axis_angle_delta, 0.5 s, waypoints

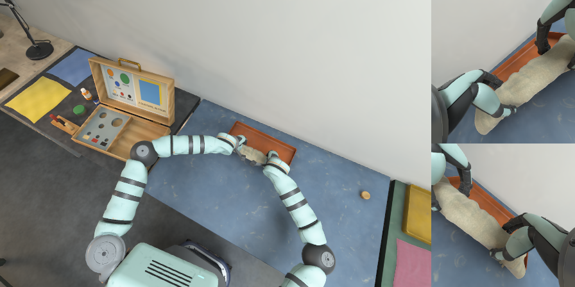R 678 -61 64, 0 17 -99, 100 0 -1, 39, tips 13 15 105, 18 66 105, 3 66 105. L 681 63 64, -1 -17 -99, -100 0 1, 38, tips 13 -15 105, 18 -65 105, 3 -65 105. Base. Camera 268 -47 910, 40 24 -89, 49 -87 -1

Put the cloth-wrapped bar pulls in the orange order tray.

right position: 4.9 -0.1 -1.4; rotation: 0.16 -0.98 -0.15 0.3; gripper: 2.4; thumb: 0.1 1.7 -0.4; index: 0.0 -1.2 -0.2; middle: 0.0 -0.5 -0.1
left position: 4.8 -0.1 -1.4; rotation: -0.31 -0.85 0.42 0.3; gripper: 2.3; thumb: 0.1 -1.8 -0.3; index: 0.0 1.0 -0.1; middle: 0.0 0.6 -0.1
base: 0.0 0.0 0.0
